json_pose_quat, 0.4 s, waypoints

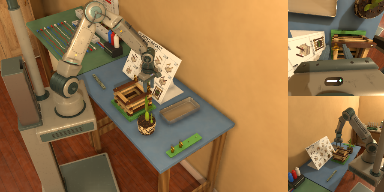R 509 17 150, 0 -1 -100, -91 -40 0, 42. Base. Camera 55 -1263 1298, 24 71 -66, 94 -33 -2
{"arm": {"position": [0.509, 0.017, 0.150], "rotation": [0.001, 0.838, -0.546, 0.003], "gripper": 0.042}, "base": [0.000, 0.000, 0.000]}

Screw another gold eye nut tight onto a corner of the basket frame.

{"arm": {"position": [0.509, 0.017, 0.151], "rotation": [0.000, 0.996, -0.088, 0.004]}, "base": [0.000, 0.000, 0.001]}
